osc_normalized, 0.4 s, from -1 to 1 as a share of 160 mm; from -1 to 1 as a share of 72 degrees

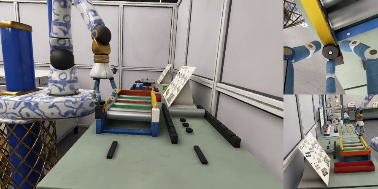R 301 -170 125, 0 0 -100, 62 -78 0, 40, tips 0 -28 147, 24 14 147, -24 14 146. Base. Camera 486 -837 286, -3 98 -19, 100 4 4

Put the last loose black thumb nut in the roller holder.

[0.001, 0.000, -0.009, 0.000, 0.001, -0.266, 0.45, 0.000, 0.000, 0.000, 0.000, 0.000, 0.000, 0.000, 0.000, 0.000, 0.000, 0.000, 0.000]
